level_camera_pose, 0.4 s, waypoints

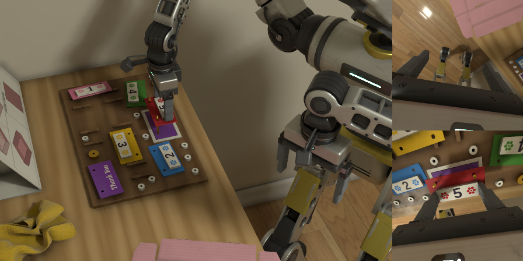R -69 1084 1255, 1 100 0, -32 0 95, 79. L 221 891 821, 0 100 0, -77 0 63, 110. Base. Camera 1159, 1 68 73, 100 -1 0
R483771564501600500468500595079 L555723455500600500423500563110 B500500500

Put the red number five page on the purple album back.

R483780564501600500468500595075
